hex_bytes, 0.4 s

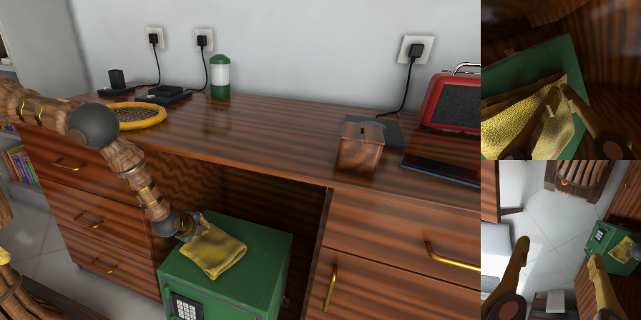R -345 285 197, 0 100 0, 37 0 93, 100. L -111 616 661, 37 67 64, 34 -74 58, 0. Camera 1043, 1 48 88, 100 -1 0

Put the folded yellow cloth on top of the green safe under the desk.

80080080080080080000083066350088D7CE83AD37
